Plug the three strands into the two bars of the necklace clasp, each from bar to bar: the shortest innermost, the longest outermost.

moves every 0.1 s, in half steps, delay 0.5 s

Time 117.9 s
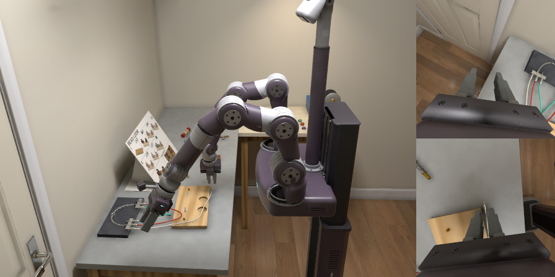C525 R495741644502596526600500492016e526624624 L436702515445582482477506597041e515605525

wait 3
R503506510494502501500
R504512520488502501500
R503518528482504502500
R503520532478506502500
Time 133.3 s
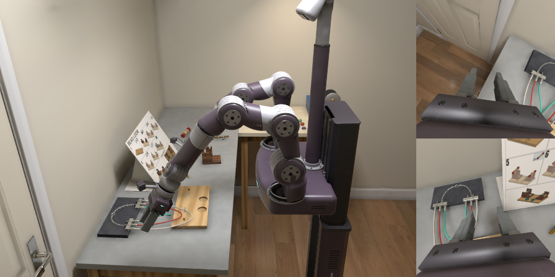C525 R445714626428568508511501599050e533622620 L436702515445582482477506597041e515605525

R504496500
hold
R502496500
hold
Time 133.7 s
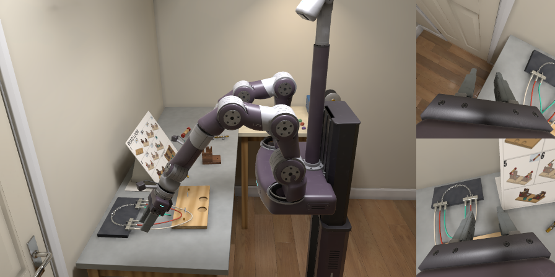C525 R445714627428569508511501599050e532622620 L436702515445582482477506597041e515605525

hold
hold
hold
hold
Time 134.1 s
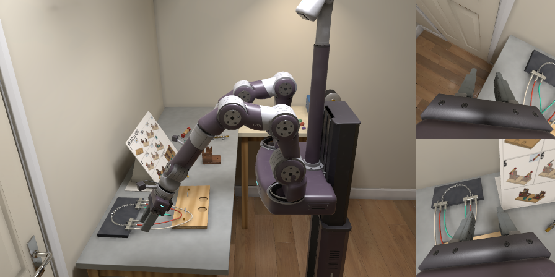C525 R445714627428569508511501599050e533622620 L436702515445582482477506597041e515605525

hold
hold
hold
hold
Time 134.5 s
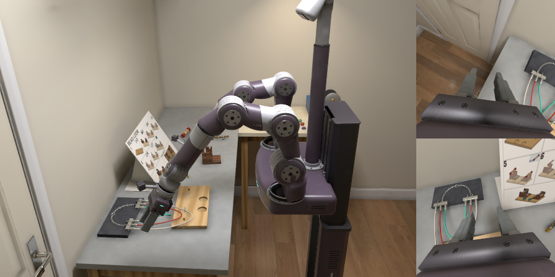C525 R445714627428569508511501599050e533622620 L436702515445582482477506597041e515605525

hold
hold
hold
hold
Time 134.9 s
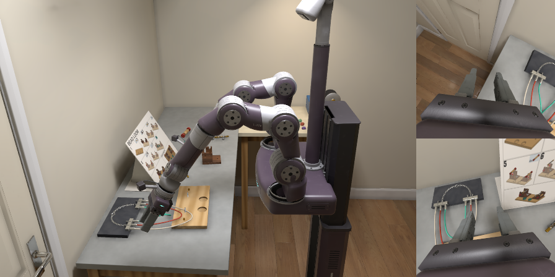C525 R445714627428569508511501599050e533622620 L436702515445582482477506597041e515605525

done
